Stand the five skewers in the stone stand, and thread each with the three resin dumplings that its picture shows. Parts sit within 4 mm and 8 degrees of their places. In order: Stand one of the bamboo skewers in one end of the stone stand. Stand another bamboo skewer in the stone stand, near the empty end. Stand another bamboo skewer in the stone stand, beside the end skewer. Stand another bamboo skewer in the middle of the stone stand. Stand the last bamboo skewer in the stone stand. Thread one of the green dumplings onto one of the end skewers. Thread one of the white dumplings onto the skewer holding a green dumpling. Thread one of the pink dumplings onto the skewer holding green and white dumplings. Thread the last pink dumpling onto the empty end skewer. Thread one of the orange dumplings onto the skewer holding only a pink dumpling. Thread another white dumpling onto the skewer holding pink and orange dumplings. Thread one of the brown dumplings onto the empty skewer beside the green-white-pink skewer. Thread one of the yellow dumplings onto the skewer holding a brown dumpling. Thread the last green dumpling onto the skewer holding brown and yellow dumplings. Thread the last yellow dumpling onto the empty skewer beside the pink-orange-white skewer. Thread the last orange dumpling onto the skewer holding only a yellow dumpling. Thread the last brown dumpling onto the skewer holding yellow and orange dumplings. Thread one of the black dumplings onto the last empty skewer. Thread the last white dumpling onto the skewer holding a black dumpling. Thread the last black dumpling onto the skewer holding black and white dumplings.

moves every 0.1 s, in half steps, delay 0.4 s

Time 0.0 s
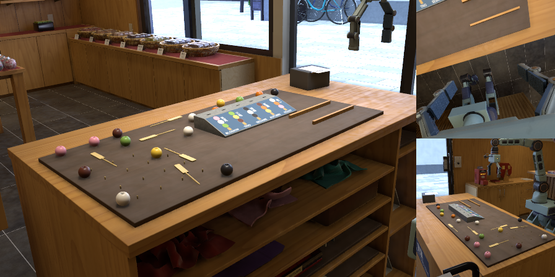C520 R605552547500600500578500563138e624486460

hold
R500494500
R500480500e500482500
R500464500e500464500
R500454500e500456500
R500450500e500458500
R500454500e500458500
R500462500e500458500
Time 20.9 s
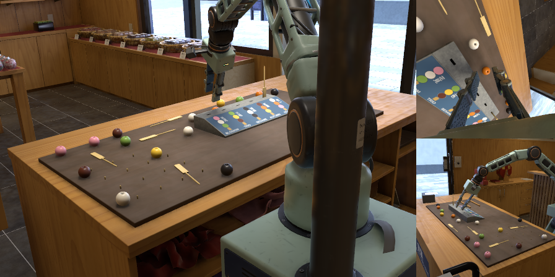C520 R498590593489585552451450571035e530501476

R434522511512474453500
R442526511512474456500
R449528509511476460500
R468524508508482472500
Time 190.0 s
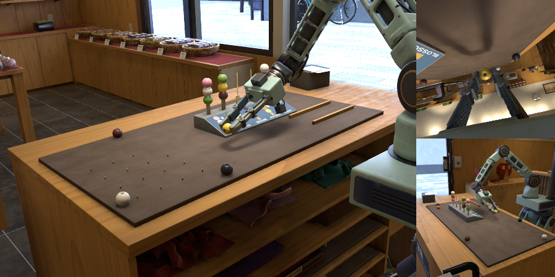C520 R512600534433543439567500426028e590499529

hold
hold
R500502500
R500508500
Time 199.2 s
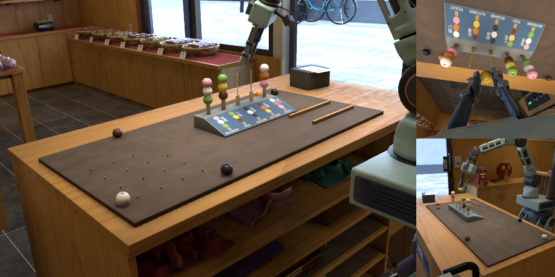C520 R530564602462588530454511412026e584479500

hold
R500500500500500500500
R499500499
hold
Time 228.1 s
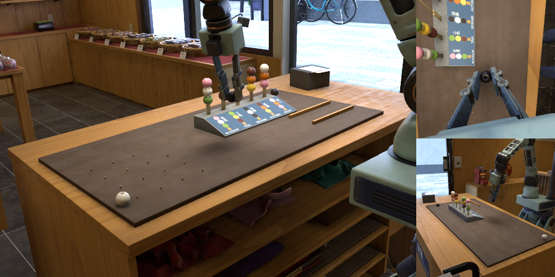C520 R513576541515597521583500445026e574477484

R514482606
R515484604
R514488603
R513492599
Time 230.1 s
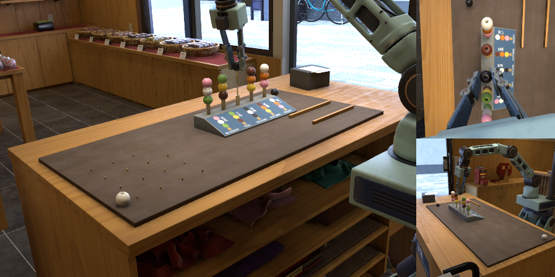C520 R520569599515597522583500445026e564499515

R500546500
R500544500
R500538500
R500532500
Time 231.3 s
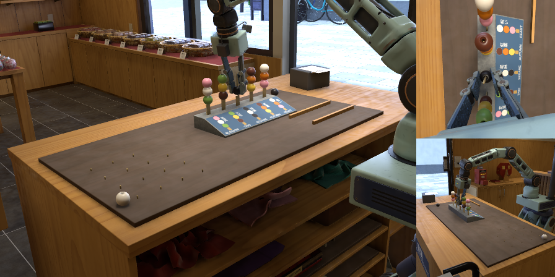C520 R520589600514597522583500445026e563501517

hold
hold
hold
hold
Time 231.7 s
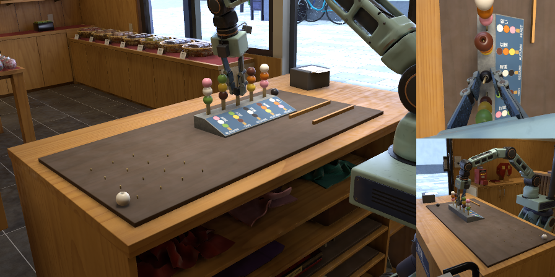C520 R520589600514597522583500445026e563502517

hold
R500488500
R500470500
R500444500
R500420500
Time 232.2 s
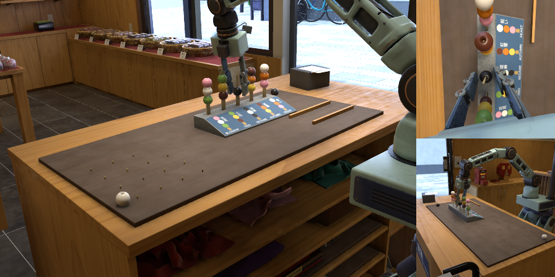C520 R520589600514597522583500445041e563502517

R497412492499500501500
R490424479497500503500
R480440455493502504500
R467454428492504506500
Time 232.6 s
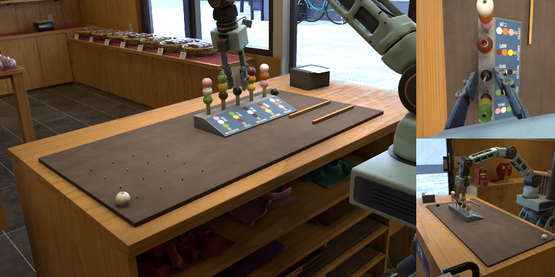C520 R520583600514597522583500445041e564500516

R459470410492506506500
R455482400492506506500
R455494400492504506500
R454502402490504507500
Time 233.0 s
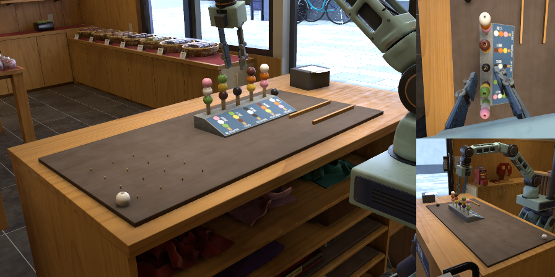C520 R518566595512597519583501444041e566496513

R454508402490504507500
R452512403490504507500
R452518403490506507500
R452524403490506507500
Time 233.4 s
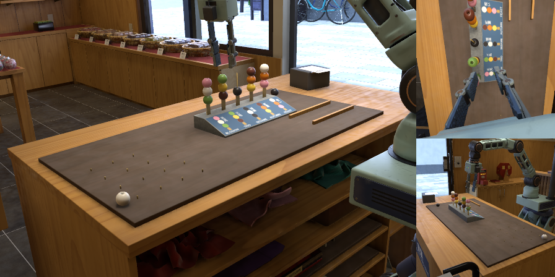C520 R507562571508599513581501441041e566488501

R451530404489504509500
R451532407490504510500
R451536410490506510500
R451538407489506509500
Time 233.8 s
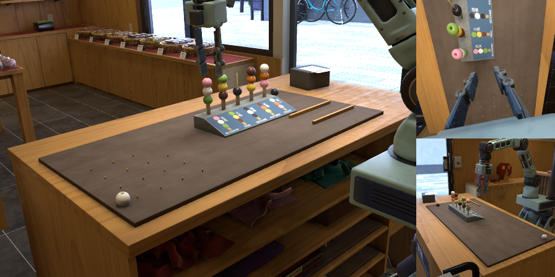C520 R498564552503600507579502438041e566485495

R452538411489506509500e490502490
R452538411489504509500e490502490
R454538410492504509500e486504486
R452538406492504509500
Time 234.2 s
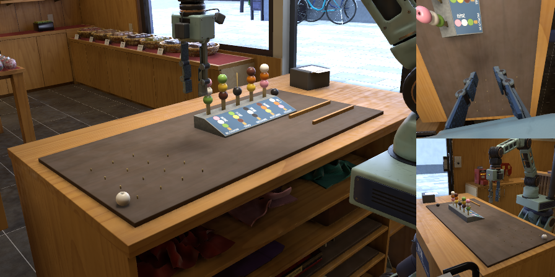C520 R487571532497600500576502435041e565483490

R454534407490506507500
R454532407490506507500
R452532406492504509500
R454528407492504509500
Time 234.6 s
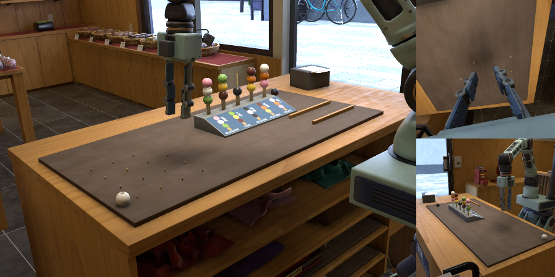C520 R476580512491599492573502432041e562484487

R454528404492504509500
R454530404492504509500
R456528407492504509500
R458528411492504509500
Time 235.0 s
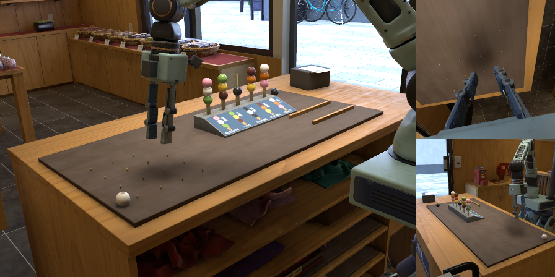C520 R466587491485598487571501429041e557486483

R465528430493504507500
R477524452493504504500
R488514475496502504500
hold
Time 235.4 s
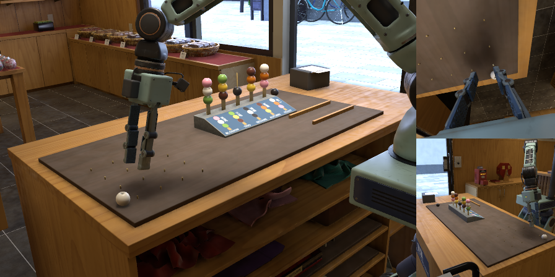C520 R456593470479596481568501427041e551490477

hold
hold
hold
R497510500
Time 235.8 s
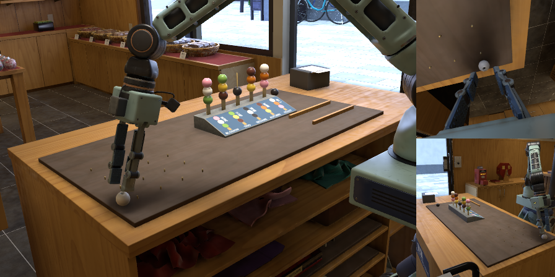C520 R451599459475594478566500425041e547493474

R496518501
R496526501
R499526501
R500524500
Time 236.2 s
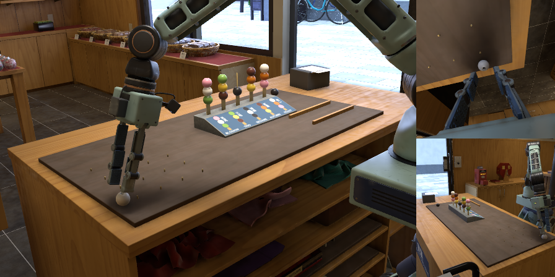C520 R451599459474594477566500425041e548493474

R500520500
R500512500
R500506500
hold
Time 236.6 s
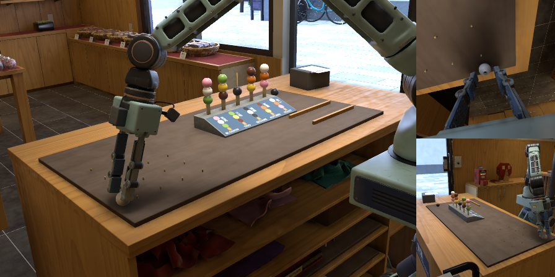C520 R450604459474594477566500425041e545495475

hold
hold
R500500500500500500481
hold
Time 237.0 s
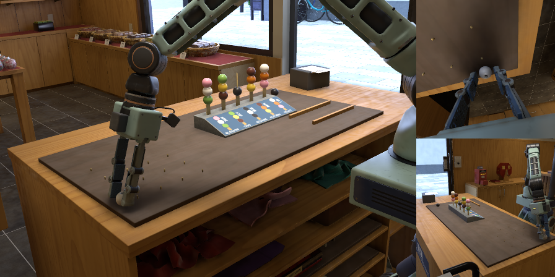C520 R450606459474594477566500425041e544496475

hold
hold
hold
hold
R500500500500500500494
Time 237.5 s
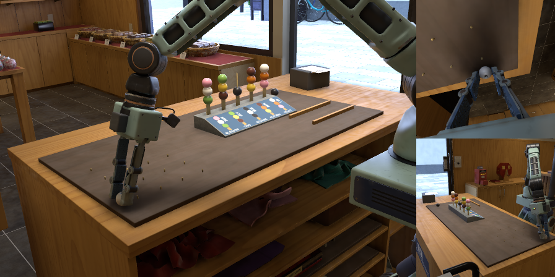C520 R450606459474594477566500425027e544496475

hold
R501490501
R503472503
R510452515500504500500
R523438539499506499500
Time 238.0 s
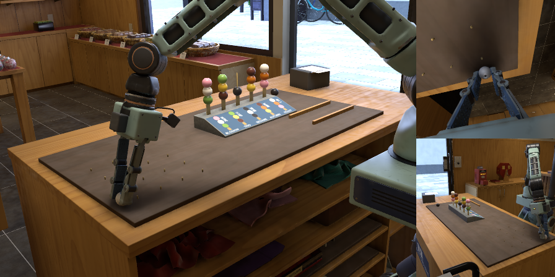C520 R450606459474594477566500425026e544496475

R535438562499508499500
R543448579500508500500
R548464586500508500500e550470532
R549470593499510499500
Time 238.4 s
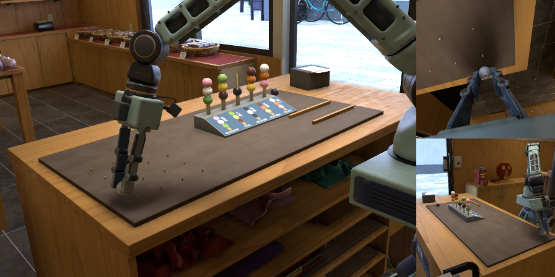C520 R451599461474594478565500424026e547493475

R549476590500508497500
R549478593501508499500
R551480594500508500500
R549480593500510500500
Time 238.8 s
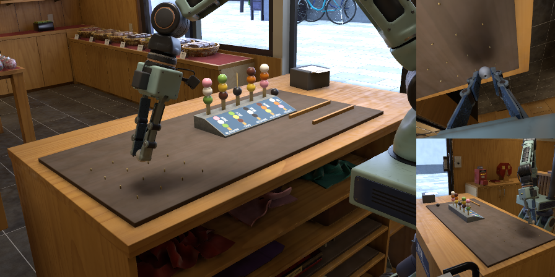C520 R461589479472594479560500420026e558485480

R549480593501510499500
R549480593501510499500
R549480593500508500500
R549478593500508500500
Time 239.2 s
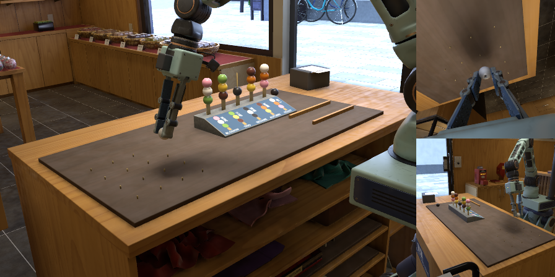C520 R472584499471594481555500416026e567481485

R549476596499510499500
R548476594500510500500
R546480593501510499500
R548478594501510499500
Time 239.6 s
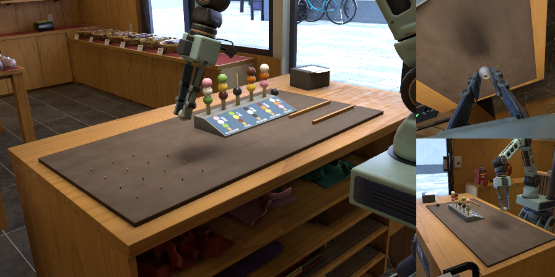C520 R483579519470594483549500413026e574479489

R546480593500510500500
R549478596500510500500
R548480594500510500500
R548482594501510499500
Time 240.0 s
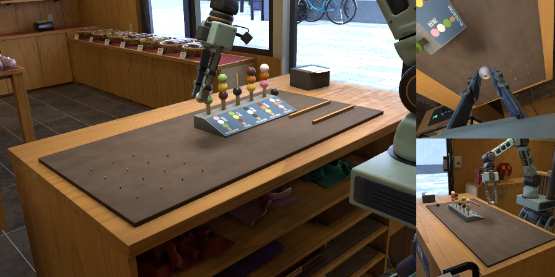C520 R493574540469594485542500409026e578479494

R546482593501510499500
R548482591500510500500
R548484594500510500500e513526549
R548488594501510501500
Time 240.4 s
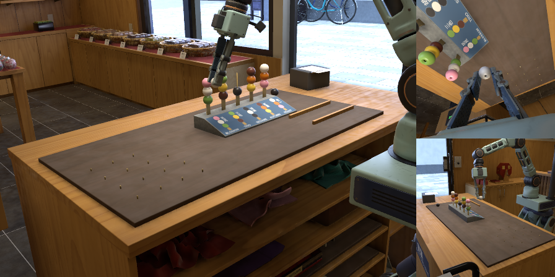C520 R504570561468594487535499406026e580481501

R548490591501510501500
R546492587500510500500
R536498572500508500500
R526504551501506499500
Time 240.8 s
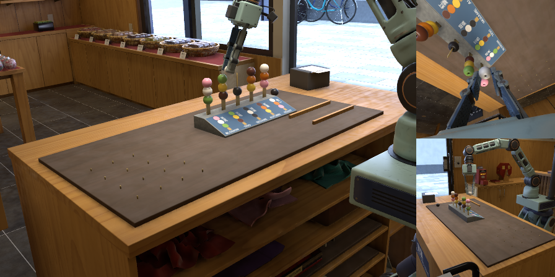C520 R515566581467594490528499404026e581487511

R513506527503504500500
R504502510
hold
hold
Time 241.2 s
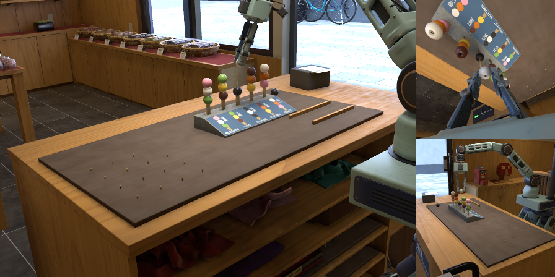C520 R524565599467594492522499402026e583495523

hold
R491502497
R483504497
R479508496
R482510496
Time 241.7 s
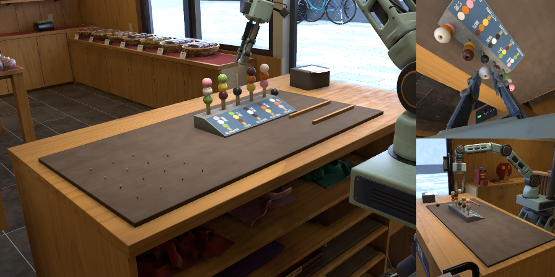C520 R525565601466594493520500402026e583497524

R487512496
R493516499
R497518500
R500522500
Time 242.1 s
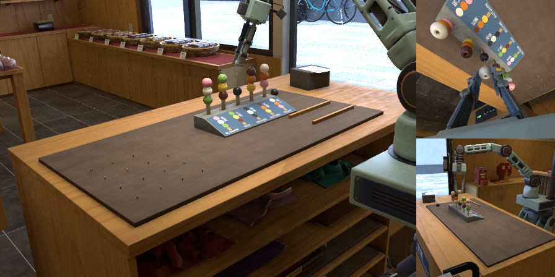C520 R522566600467594493520500402026e581498524

R501526499
R500532500
R500534500
R500534500
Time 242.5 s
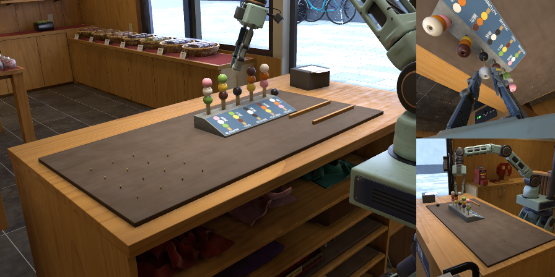C520 R520570600466594493520500402026e581498525

R500526500
R500518500
R500512500
R500508500
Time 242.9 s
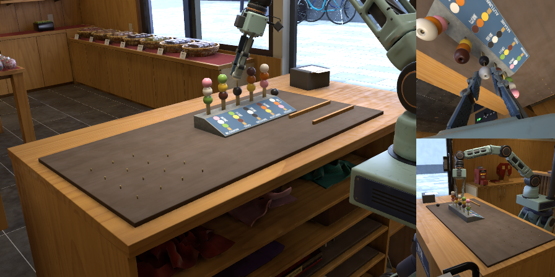C520 R520576600466594493520500402026e580499525

R500504500
R500502500
hold
hold
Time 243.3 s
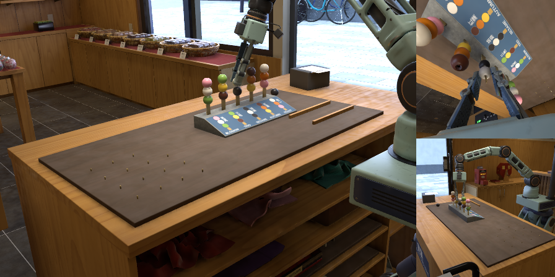C520 R520581600466594493520500402026e580499526

R501502501500500500514
hold
R500500500
hold
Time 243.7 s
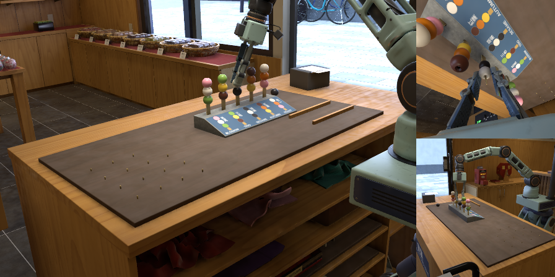C520 R520582600466594493520500402026e580499526

hold
hold
R500490500
R500472500
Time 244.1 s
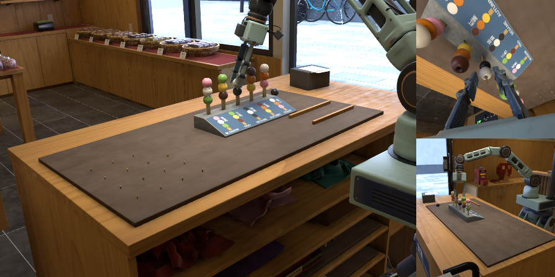C520 R520582600466594493520500402040e580500526

R503448503501498499500
R507426504503494497500
R519414510506488494500
R533412518510480493500
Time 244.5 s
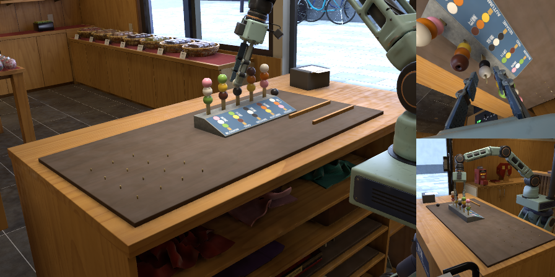C520 R520580600466594493520500402040e580499525

R550432532514472491500
R568456544517466488500
R580484556520462486500
R581506560522458486500
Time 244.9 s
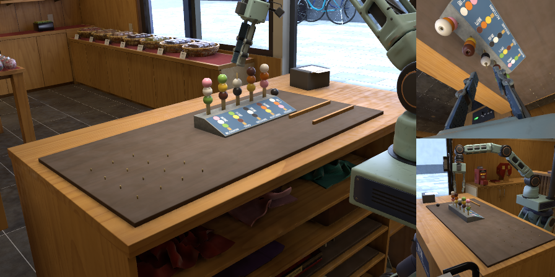C520 R523563602470595495527503404040e581498525

R576524560524456484500
R564536560524456484500
R555546562525456483500
R542552563524456484500
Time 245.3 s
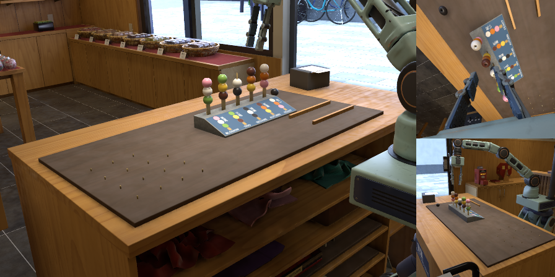C520 R541556614480598503555513418040e584502530

R532556565524456484500
R526562568525456483500
R519566569525454483500
R512566571527456484500
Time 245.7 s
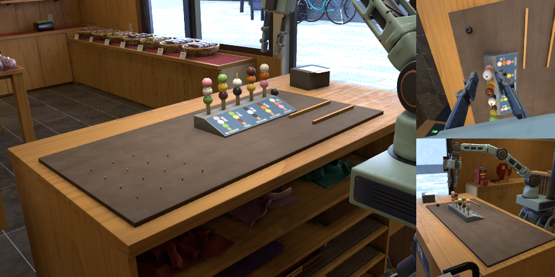C520 R552564625488598513578518440041e586503531

R509572573527456484500
R505570572525456486500
R504566568524458487500
R502560558521462487500
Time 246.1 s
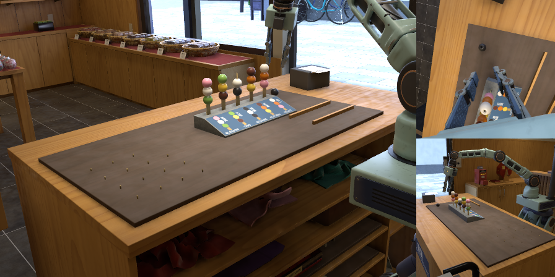C520 R557577640493596528595515473040e587508535

R499546538517472491500
R500532523511482494500
R499518510508490497500
R496508504504496499500
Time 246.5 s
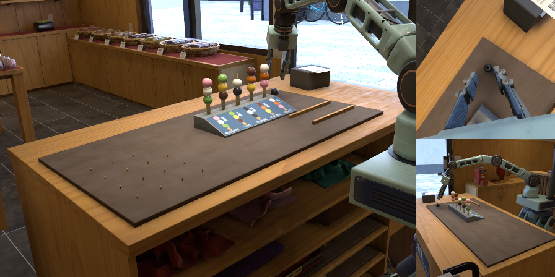C520 R559593655492591541600505507040e588517541

R497500500
R500500500500500500500
hold
R500504500
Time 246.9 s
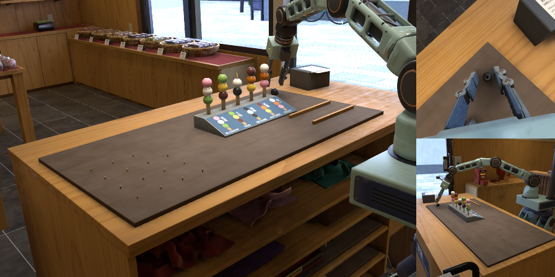C520 R559599659490588547598500520040e589521543

R501514499
R501524499
R501530501
R500528500
R500526500
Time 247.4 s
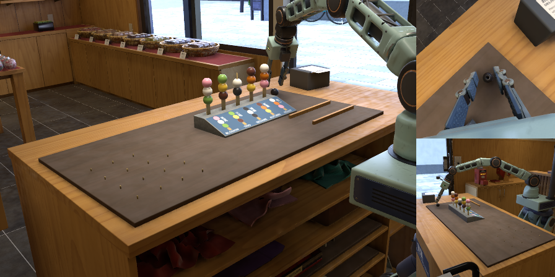C520 R559599659490588547598500520040e589521543

R500518500
R500510500
hold
R500500500
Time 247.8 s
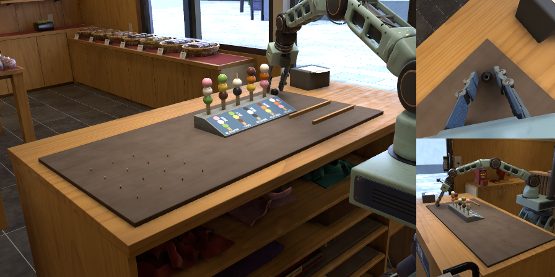C520 R559605659491588547598500520040e589522543

hold
hold
R500500500500500500482
hold
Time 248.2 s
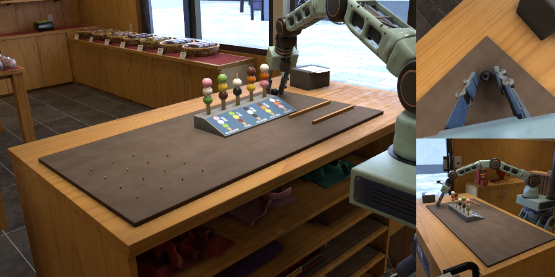C520 R559608659490588547598500520040e589523544

hold
hold
hold
hold
R500500500500500500493
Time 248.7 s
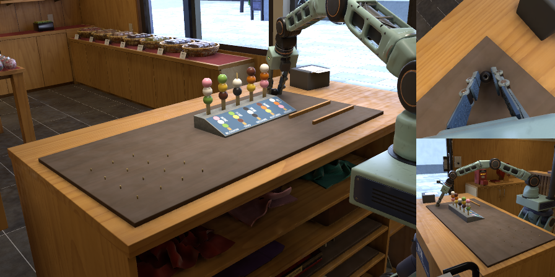C520 R559608659490588547598500520028e589523544

R500500500500500500504
R500498500
R500482500
R499460499500502500500
R494432492500506500500
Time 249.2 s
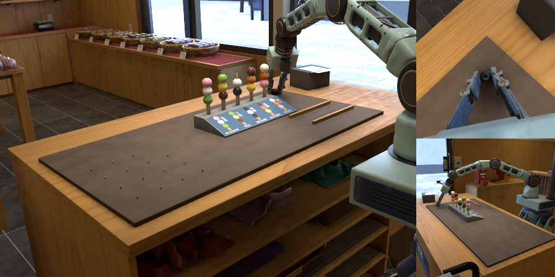C520 R559608659490588547598500520027e589523544

R488414483500512500500
R481410468500518500500
R471414455500522500500
R464422442499528499500
